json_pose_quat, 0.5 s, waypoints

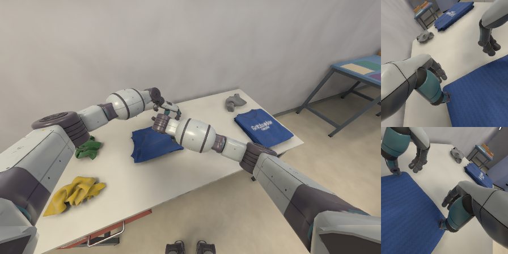R 610 71 868, -5 6 -100, 63 -77 -8, 41, tips 21 28 153, 30 89 155, 6 89 154. L 794 135 869, -2 6 -100, -36 93 7, 41, tips 21 -27 153, 30 -89 154, 6 -89 154. Base. Head 0 48. Camera 112 0 1543, 67 0 -74, 0 -100 0
{"right": {"position": [0.610, 0.071, 0.868], "rotation": [0.035, -0.941, -0.337, 0.014], "gripper": 0.041, "thumb": [0.021, 0.028, 0.153], "index": [0.030, 0.089, 0.155], "middle": [0.006, 0.089, 0.154]}, "left": {"position": [0.794, 0.135, 0.869], "rotation": [0.003, 0.184, -0.982, -0.033], "gripper": 0.041, "thumb": [0.021, -0.027, 0.153], "index": [0.030, -0.089, 0.154], "middle": [0.006, -0.089, 0.154]}, "base": [0.000, 0.000, 0.000], "head": [0.000, 0.839]}

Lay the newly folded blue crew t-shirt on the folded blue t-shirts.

{"right": {"position": [0.611, 0.070, 0.867], "rotation": [0.030, -0.940, -0.340, 0.013], "thumb": [0.022, 0.028, 0.153]}, "left": {"position": [0.795, 0.133, 0.868], "rotation": [0.005, 0.181, -0.983, -0.034], "thumb": [0.022, -0.028, 0.153]}}
